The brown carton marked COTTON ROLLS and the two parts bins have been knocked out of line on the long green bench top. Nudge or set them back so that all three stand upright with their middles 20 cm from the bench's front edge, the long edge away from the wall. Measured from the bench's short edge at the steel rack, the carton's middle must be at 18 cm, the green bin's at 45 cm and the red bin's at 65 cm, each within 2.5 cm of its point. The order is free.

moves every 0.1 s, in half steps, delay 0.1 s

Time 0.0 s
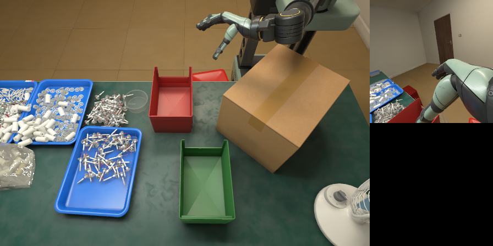C559 R515616396425564487461473588096t515488623i521606624m504606625r487607622e579598400

hold
R504502500499496498500t500503501i500497501m500496500r500496500
R510508503498490496500t500507501i500493501m500493500r500493500
R520516507496480491500t500510501i500490501m500490500r500490500
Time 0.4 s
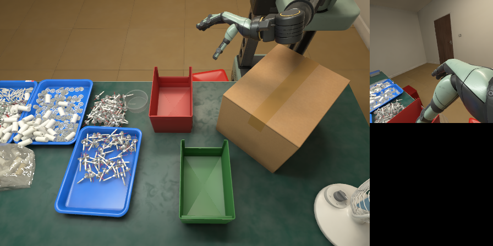C559 R515616396425564487461473588096t515488623i521605624m504606625r487606622e579598400

R528526510495470487500t500511500i500490500m500489500r500490500
R534532514493462483500t500510500i500490500m500489500r500489500
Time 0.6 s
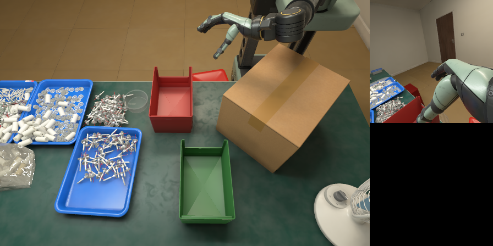C559 R516617396427566483457474586089t515495624i521598626m504600625r488600622e580598403

R537536515493456483500t500511500i500490500m500489500r500489500
R538538515492456481500t500511500i500489500m500489500r500489500
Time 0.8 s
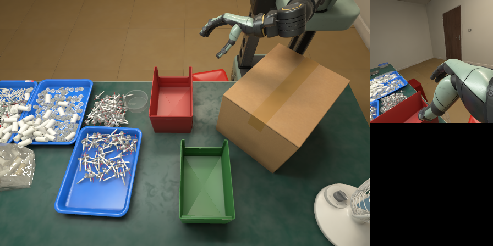C559 R519620397432568475448478582076t515501624i521592625m504592625r488593622e583599409

R539538512492456481500t500511500i500489500m500489500r500489500
R539540512492456481500t500501500i500499500m500499500r500495500
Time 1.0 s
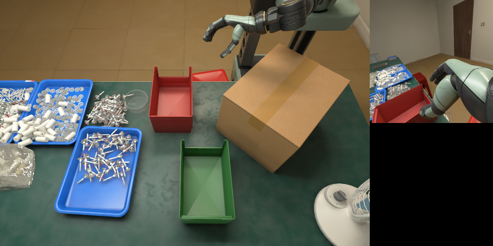C559 R522623398439571465436482575062t515508624i521585626m504586625r488586622e586600417

R539540512492456481500t500510500i500496500m500498500r500495500
R541540511492456481500t500499500i500498500m500498500r500499500
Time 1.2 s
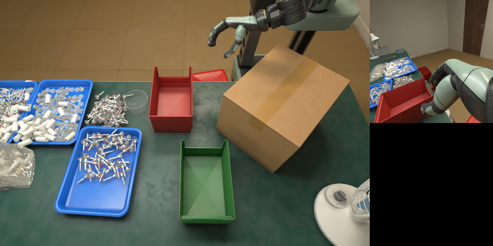C559 R525626398445573459429486569053t515513624i521580626m504581625r488581622e588601424

R541540511494456481500t500503500i500495500m500495500r500497500
R543542510494456481500t500502500i500498500m500499500
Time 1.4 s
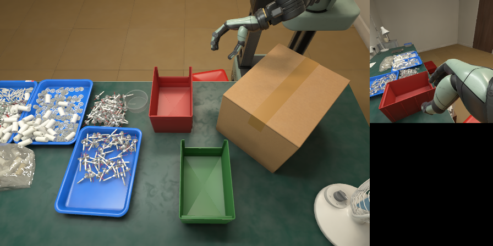C559 R529630399457575449419493558049t515516625i521579626m504581625r488579622e590602430

R543542510494456481500t501516498i500492499m500497499
R543544510494456481500t500501500i500499500m500498500
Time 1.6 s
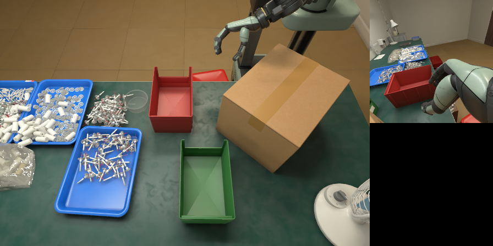C559 R532633399465576445413497550048t515515624i521578626m504578625r488578622e590603437

R541544509496454480500t500503500i500498500
R541544509496454480500t499494500i500503500
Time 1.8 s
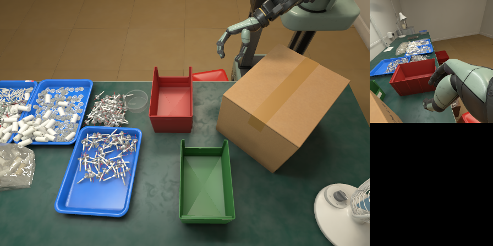C559 R536636400477576440408502539038t516523624i521574625m504578625r488577622e590605442

R541544509496456480500t500497500
R540544508496456480500
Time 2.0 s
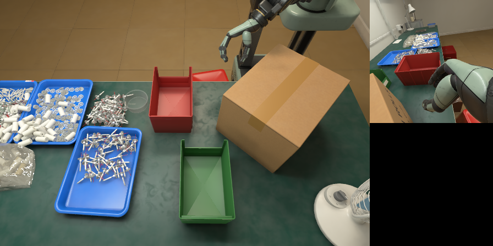C559 R541641401492577436403509523040t515521624i521575625m504576625r488577622e589607447

R540546508496456480500
R539548506499454481500
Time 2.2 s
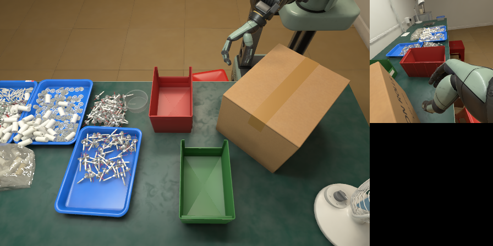C559 R545645402504576435402515511043t515518624i521576625m504576625r488577622e588609451

R539548506497454482500
R536544505498458484500
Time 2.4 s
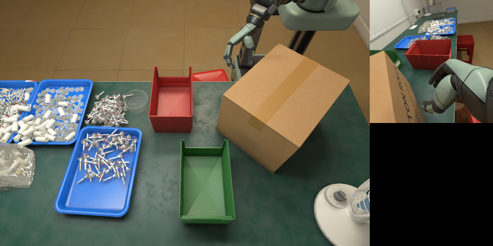C559 R548649402517575436402520498043t515518624i521576625m504576625r488577622e586612454

R530538505498464486500
R521526504498474490500
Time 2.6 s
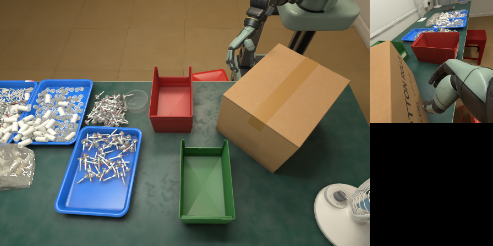C559 R552653403528573438404525486043t515518624i521576625m504576625r488577622e584614457

R512514502
hold
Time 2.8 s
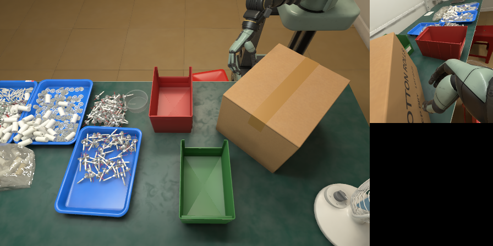C559 R555655403536572440407528477043t515518624i521576625m504576625r488577622e582616458

hold
hold
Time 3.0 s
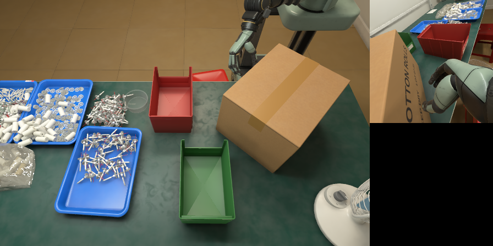C559 R555656403538571441408529475043t515518624i521576625m504576625r488577622e581617458

R507508501501494497500
R514518503501486493500
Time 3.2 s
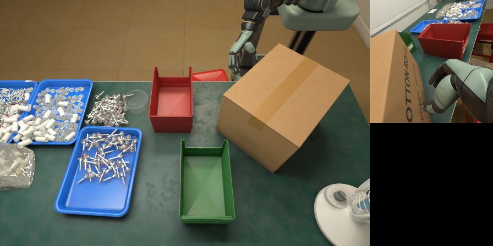C559 R555656403538571441408529475043t515518624i521576625m504576625r488577622e581617458

R525532507500474489500
R530540509499466487500
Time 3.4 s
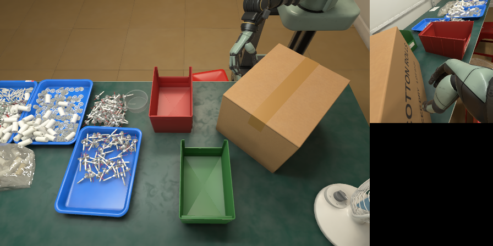C559 R557658404542570443409531471043t515518624i521576625m504576625r488577622e581617458

R532542511497462488500
R533540508497462488500
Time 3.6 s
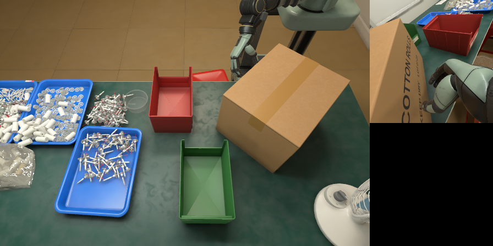C559 R559660405548569446413533464043t515518624i521576625m504576625r488577622e579620459

R530532505498470490500
R527524498499480492500
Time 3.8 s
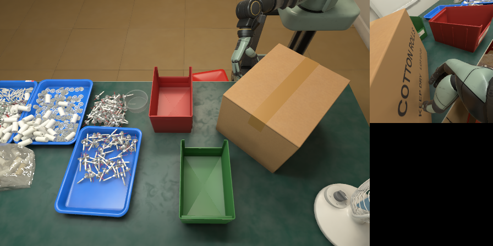C559 R563664406558566452420536453043t515518624i521576625m504576625r488577622e576623460

R529512491
R530506483501500497500
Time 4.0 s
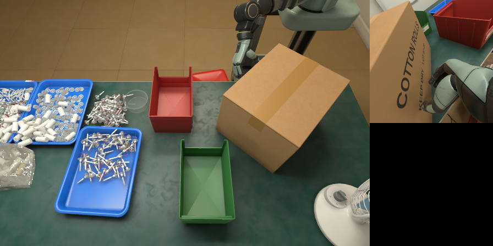C559 R565666406562565455423538448043t515518624i521576625m504576625r488577622e575625460

R537500480502506499500
R543500478502510499500
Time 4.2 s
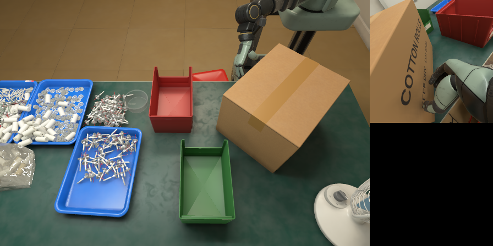C559 R567666405562564455424538448041t512520624i521576625m504576625r488577622e576626459

R553502472500514500500t505497501
R558502468500518500500t508496502
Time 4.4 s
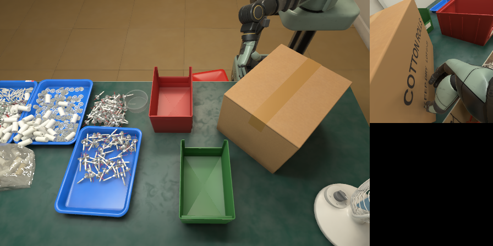C559 R569666404562564455423539449041t509521623i521576625m504576625r488577622e579625458

R561502464500520500500t511495502
R559500465500520500500t513496502
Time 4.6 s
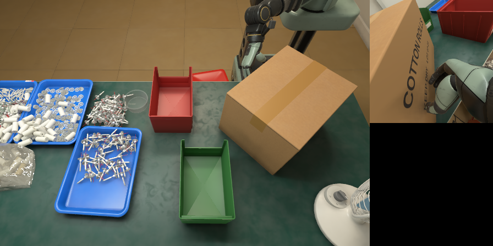C559 R574667402559564452420539453043t508519624i521576625m504576625r488577622e584626457

R557500464498518501500t514497501
R553500465498518501500t514498501
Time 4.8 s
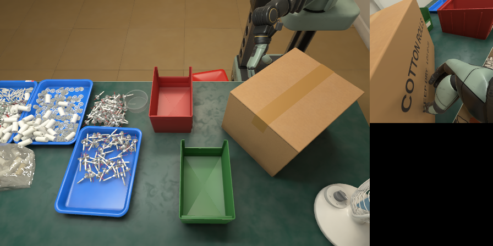C559 R579667399557564449418539457045t509516624i521576625m504576625r488577622e589626456

R547500468500516500500t514500500
R535498470500516500500t514501500
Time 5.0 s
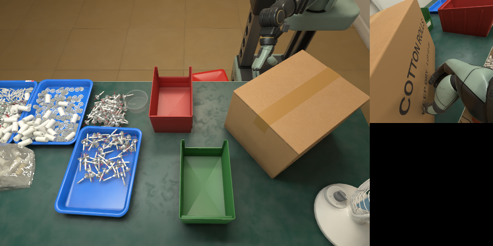C559 R583667397555564446416538461046t512515625i521576625m504576625r488577622e594626455

R509494475499512503500t513502500
R477488475498508505500t513502500
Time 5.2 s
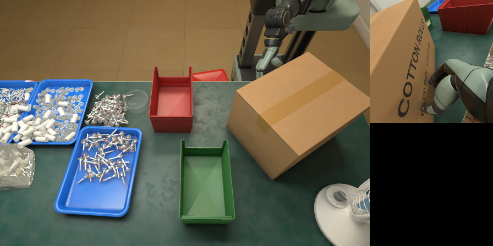C559 R585667395553565445415538463046t513515624i521576625m504576625r488577622e598626454

R440480475497506508500t513502500
R412474469496504510500t511502500
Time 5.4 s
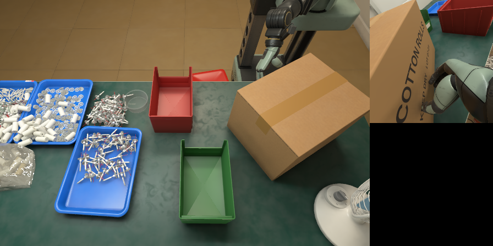C559 R585666394551565444414537464046t515515624i521576625m504576625r488577622e599625453

R390470463496504512500t509503500
R379466457497502514500
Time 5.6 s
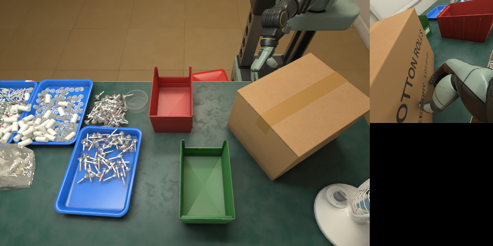C559 R576663391549566442413534465045t524516624i521576625m504576625r488577622e594624451

R375466454497502514500t493501500
R376464449495500515500t490500500
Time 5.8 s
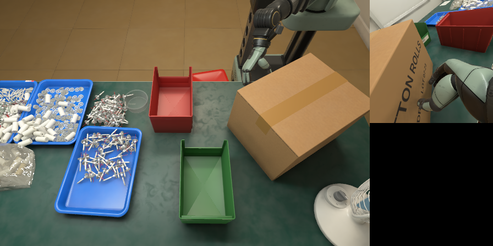C559 R566661387546567442411530465043t526518624i521576625m504576625r488577622e587623448

R378464444495500513500t490499500
R379464441495498513500
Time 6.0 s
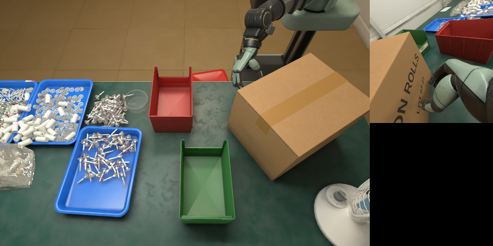C559 R556658383543568441410526464043t518518625i521576625m504576625r488577622e579621444

R381464436496496512500
R386462432496492512500t499500500
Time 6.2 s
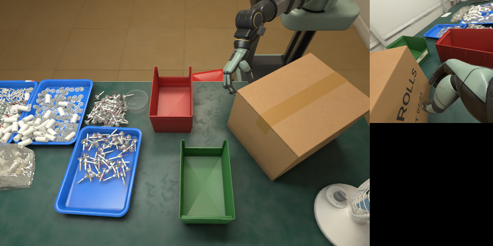C559 R548656380542569440410524464044t516517625i521576625m504576625r488577622e570619439

R389460424496490512500
R396458419498486512500
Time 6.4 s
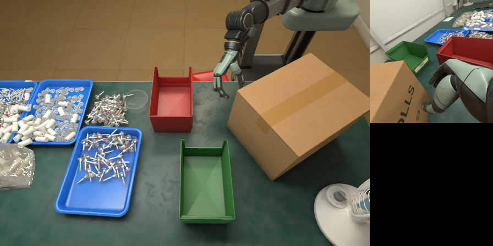C559 R536652373541570441410519461044t515517625i521576625m504576625r488577622e561617434

R409462410499482509500
R426468403501478508500
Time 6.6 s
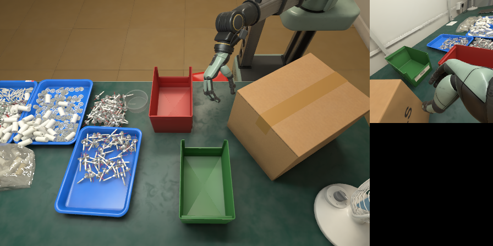C559 R527649366541571442411516457044t515517625i521576625m504576625r488577622e552614428

R451482401503474503500
R476496404504472500500
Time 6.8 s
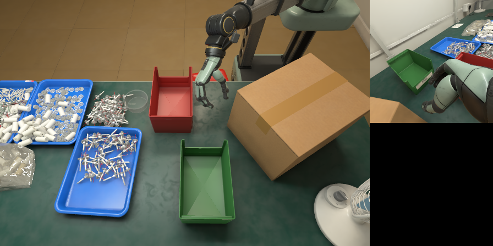C559 R522647361542572444413515453044t515517625i521576625m504576625r488577622e543611420

R503516412509472494500
R523536419509474490500
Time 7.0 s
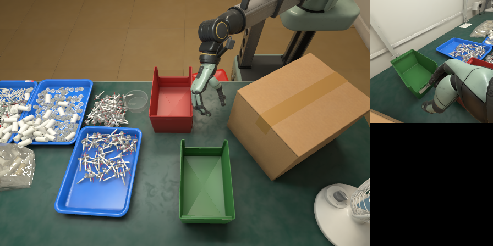C559 R519646351547573450418516445044t515517625i521576625m504576625r488577622e537610412

R534550436509478485500
R535554453509484485500
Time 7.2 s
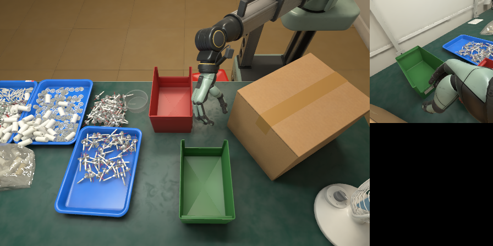C559 R522649345553573456423520439044t515517625i521576625m504576625r488577622e534611405

R524538475506490489500
hold
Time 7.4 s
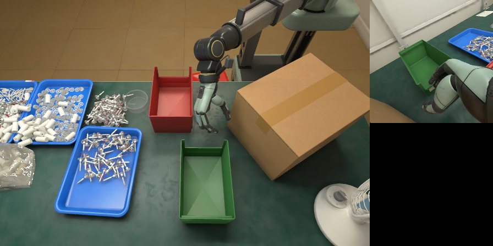C559 R525654341558571460427525437044t515517625i521576625m504576625r488577622e532614399

hold
hold
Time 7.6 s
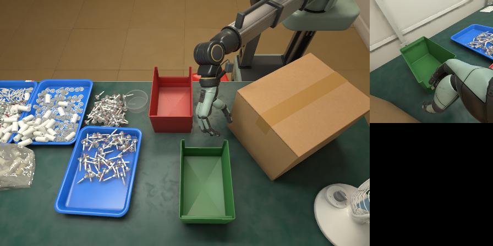C559 R526656340560571462428526436044t515517625i521576625m504576625r488577622e532616397

hold
R511516506502504495500
R522536512505506491500
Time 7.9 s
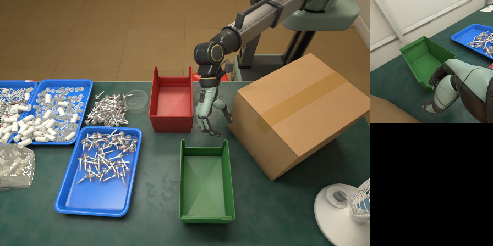C559 R526656340560570462428526436044t515517625i521576625m504576625r488577622e532616397

R528560521507506484500
R526572526508506482500
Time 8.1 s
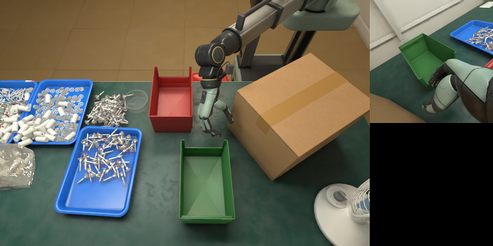C559 R528659342561569462428529438044t515517625i521576625m504576625r488577622e533618398

R521562526506504483500
R521544524504504488500
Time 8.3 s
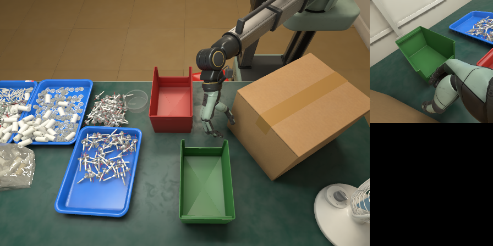C559 R530663343564567462428533439044t515517625i521576625m504576625r488577622e534623399

R523520525501504493500
R527510530501506497500
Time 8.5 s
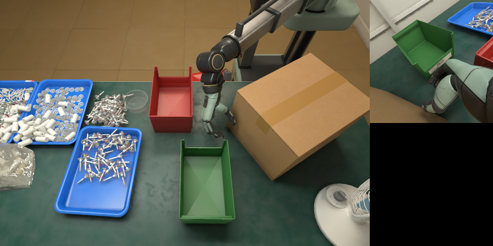C559 R531668345566565462429537440044t515517625i521576625m504576625r488577622e535627401

R530502535502510499500
R536500541501512502500
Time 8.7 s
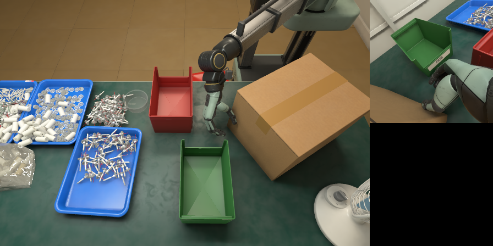C559 R533669347566564461429538441041t516521624i521576625m504576625r488577622e536628403

R548500548501514502500t496491500
R554500553499514503500t495487501
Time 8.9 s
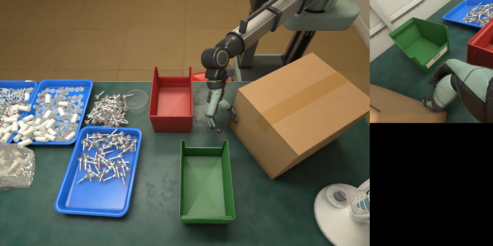C559 R534669350565564459427539444034t518527624i521576625m504576625r488577622e539628406

R563500559499516503500t495484501
R569500563499518503500t496482501
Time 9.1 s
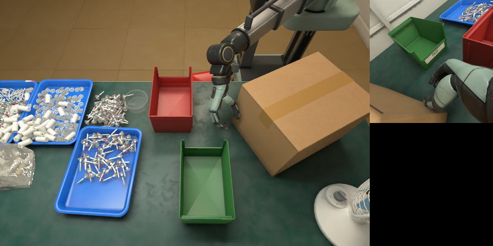C559 R539669355563564456424539448034t516528623i521576625m504576625r488577622e544628411

R577500566500520500500t497481500
R581498566500522500500t498481500
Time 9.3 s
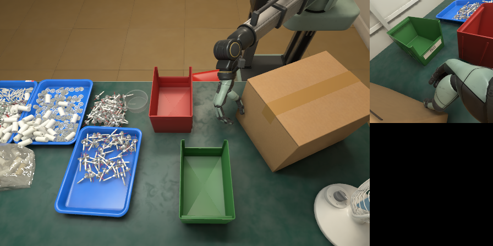C559 R543669360561564453422539451038t514523624i521576625m504576625r488577622e550628416

R583498565501524502500t499483500
R584498563499524503500t500485500
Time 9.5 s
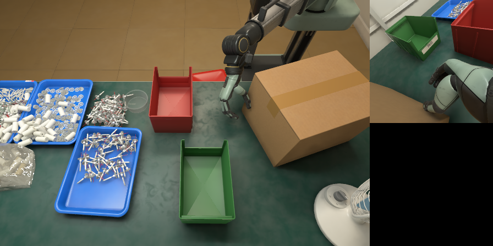C559 R549669366558564450419539456043t513518624i521576625m504576625r488577622e558628422

R586498562501524502500t501486500
R589500559501522502500
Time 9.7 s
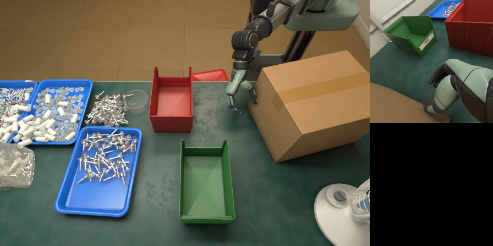C559 R555669371554564446416539462044t513517624i521576625m504576625r488577622e566628428

R587498553501522502500t501487500
R585500550501520502500t501487500
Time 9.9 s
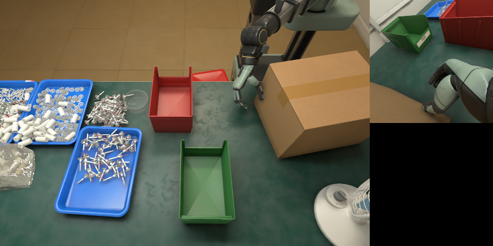C559 R561669376551564443414539467044t514517624i521576625m504576625r488577622e575628433

R578500544500518500500t501488500
R573500537500518500500t501488500
